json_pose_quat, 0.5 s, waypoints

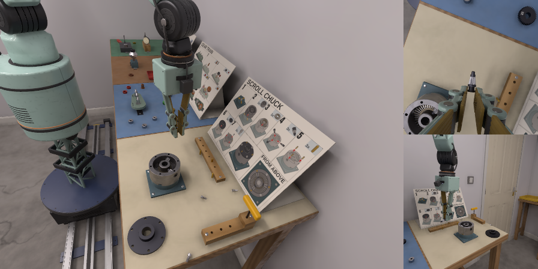R -124 -727 997, 2 -1 -100, 76 -65 2, 14. Base. Camera -640 -920 1419, 77 15 -62, 27 -96 9
{"arm": {"position": [-0.124, -0.727, 0.997], "rotation": [0.008, 0.907, 0.420, 0.010], "gripper": 0.014}, "base": [0.000, 0.000, 0.000]}

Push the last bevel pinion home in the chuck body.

{"arm": {"position": [-0.187, -0.698, 0.998], "rotation": [0.012, 0.991, 0.129, 0.026], "gripper": 0.000}}
